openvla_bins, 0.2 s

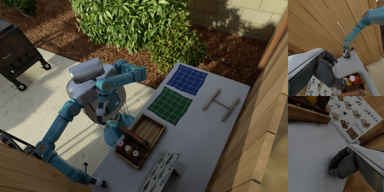R -304 627 1235, 15 57 81, 93 19 -30, 17, tips 15 28 125, 24 59 126, 6 61 125. L -241 131 1070, 16 58 80, 30 -80 52, 61, tips 15 -9 124, 21 -84 126, 4 -84 126. Base. Camera 1330, -15 -57 -81

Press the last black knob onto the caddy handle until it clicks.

128 128 128 128 128 128 1 128 136 126 127 127 127 128 125 127 128 128 128 128 128 128 161 128 128 128 128 128 128 128 128 128 128 128 128
